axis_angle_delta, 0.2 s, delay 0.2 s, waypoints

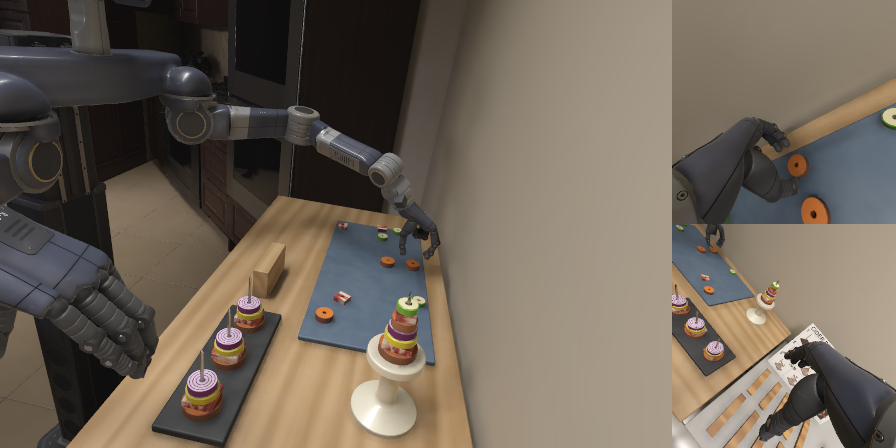R 443 -433 273, -1 1 -100, 88 48 0, 96, tips 15 -12 123, 21 106 124, 4 106 125, -13 107 122, -28 104 102. L 679 340 61, 0 0 -100, -95 -32 0, 47, tips 15 -16 125, 24 -77 126, 6 -78 126, -10 -40 66, -22 -39 59. Base. Camera 717 -625 542, -24 88 -42, 94 32 12

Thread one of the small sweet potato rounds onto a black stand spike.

right position: 0.0 -0.1 0.0
left position: -0.1 -0.1 -1.7; rotation: -0.84 -0.28 -0.47 0.4; gripper: 3.7; thumb: 0.0 -0.5 0.0; index: 0.0 0.6 0.0; middle: 0.0 0.6 0.0; ring: 0.0 0.0 0.0; little: 0.0 0.1 0.0
base: 0.0 0.0 0.0
